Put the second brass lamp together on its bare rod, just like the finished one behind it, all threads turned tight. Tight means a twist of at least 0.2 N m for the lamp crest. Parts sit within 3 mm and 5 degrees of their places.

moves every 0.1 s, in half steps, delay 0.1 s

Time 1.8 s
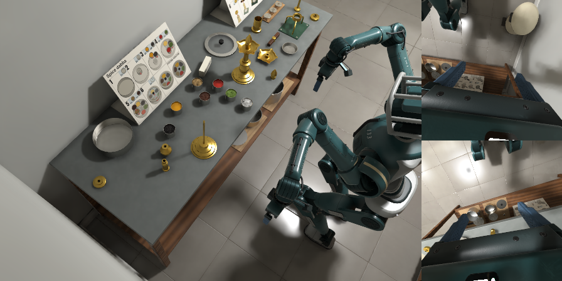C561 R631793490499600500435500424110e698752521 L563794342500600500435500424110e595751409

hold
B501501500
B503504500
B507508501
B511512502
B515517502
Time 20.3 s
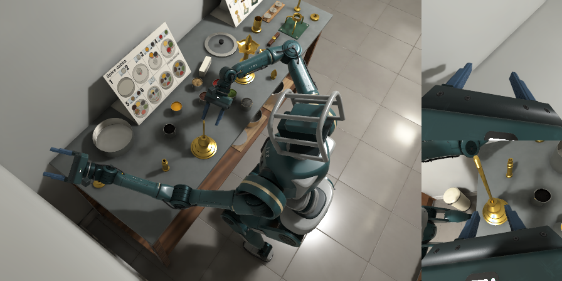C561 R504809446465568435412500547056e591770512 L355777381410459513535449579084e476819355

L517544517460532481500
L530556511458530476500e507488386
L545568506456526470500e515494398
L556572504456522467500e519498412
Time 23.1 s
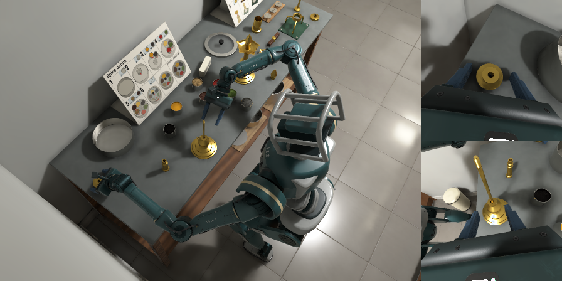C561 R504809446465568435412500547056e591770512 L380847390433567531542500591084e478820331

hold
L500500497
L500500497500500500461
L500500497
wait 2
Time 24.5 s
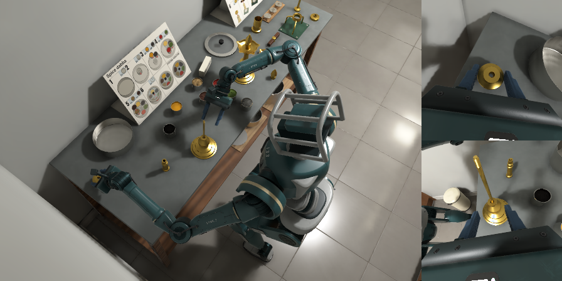C561 R504809446466568435412500547056e591770512 L385836391436567536549500587056e479816325

L597446530500540500500
L601450532500542500500
L602450533500542500500
L602450533500542500500
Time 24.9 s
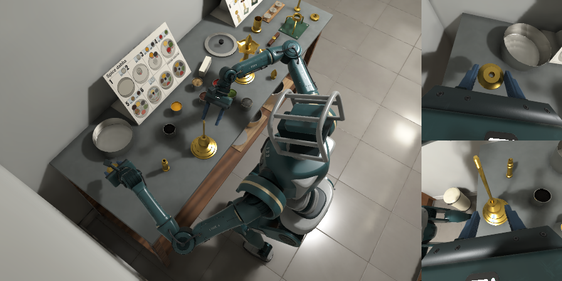C561 R504809446466568435412500547056e591770512 L405824398448567553572500570056e482813316

L604450532500542500500
L603450531500542500500
L601448532500542500500
L602448533502542499500
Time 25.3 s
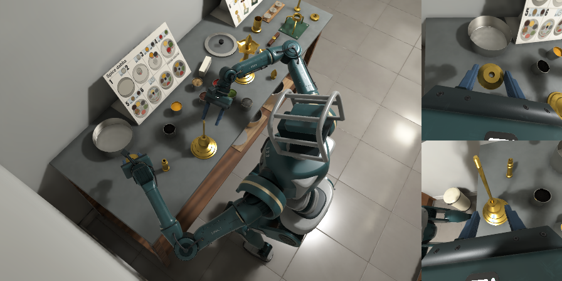C561 R504809446466568435412500547056e591770512 L427813404466568566589501545056e483810312

L602448533502542499500
L601448532500542500500
L601446532500542500500
L603446531500544500500
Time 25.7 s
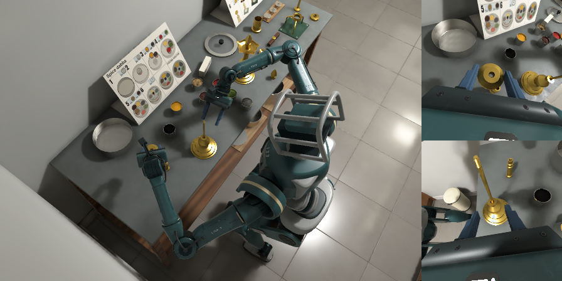C561 R504809446466568435412500547056e591770512 L451801412491568573599500513056e480808316

L603448531502544499500
L601448529502544499500
L601448529500544500500
L603448528500544500500
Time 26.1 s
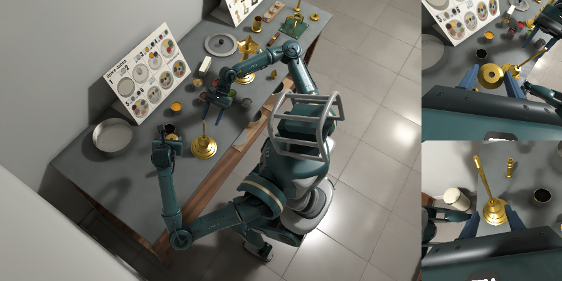C561 R504809446466568435412500547056e591770512 L473790418514568572598500480056e476806326

L599450526502542499500
L582458522502536499500
L561470516500528500500
L533482508500516500500
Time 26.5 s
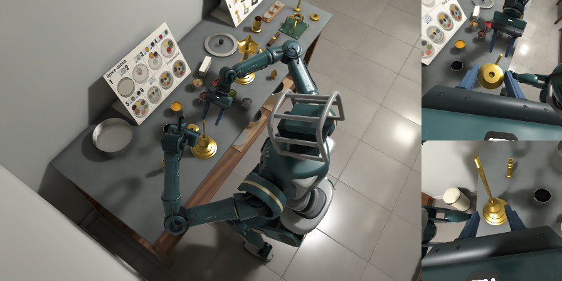C561 R504809446466568435412500547056e591770512 L490782423532567567590500457056e472802339

hold
hold
L500500500
L503500503
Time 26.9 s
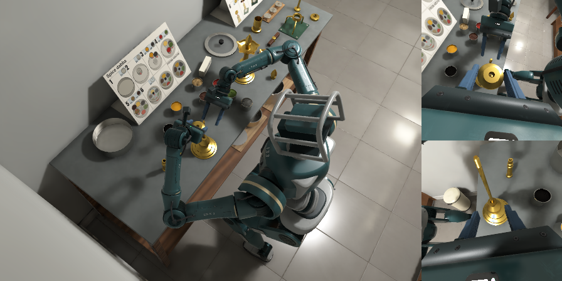C561 R504809446466568435412500547056e591770512 L492781424535567565588500453056e472802340

L509500516
L515502532
L520504541
L521506543
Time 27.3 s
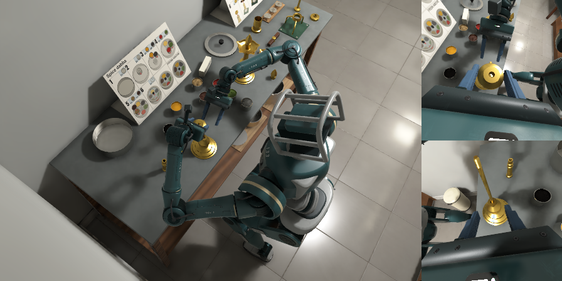C561 R504809446466568435412500547056e591770512 L495781430535567565588500453056e472801345

L518510537
L515512529
L510514518
L505514509
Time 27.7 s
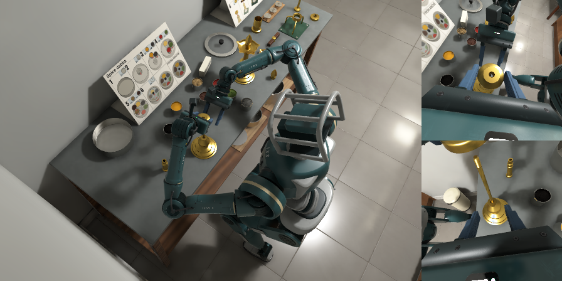C561 R504809446466568435412500547056e591770512 L498784436535568565588500453056e472802350

L501514504
L498512501
L500512500
L502512499
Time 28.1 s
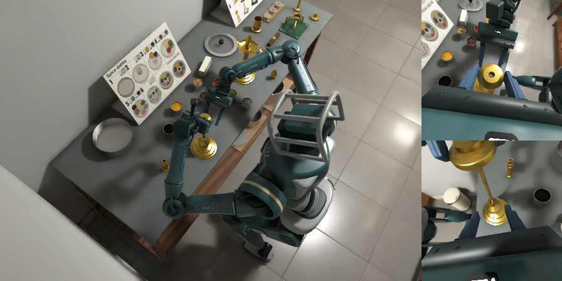C561 R504809446466568435412500547056e591770512 L498787437535567565588500453056e472804349

L502514499
L500512500
hold
L500502500
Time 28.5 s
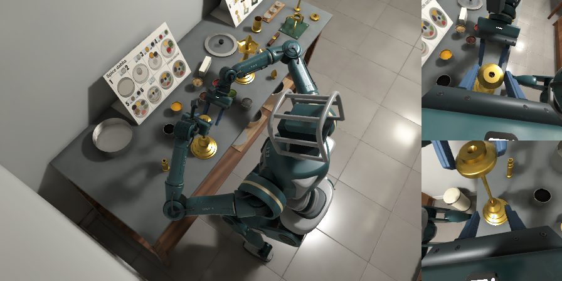C561 R504809446466568435412500547056e591770512 L499790437535567565588500453056e472805348

hold
hold
L500524500
L500550500
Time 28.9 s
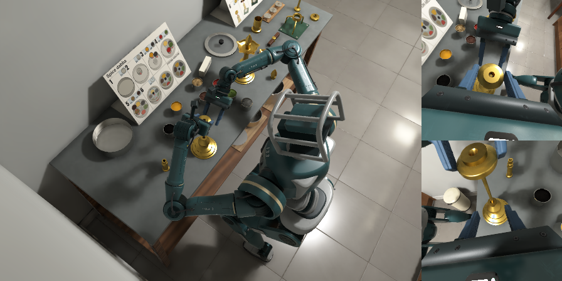C561 R504809446465568435412500547056e591770512 L499793437534568565588500453056e472807347

L500568500
L500574500
L500578500
L500578500
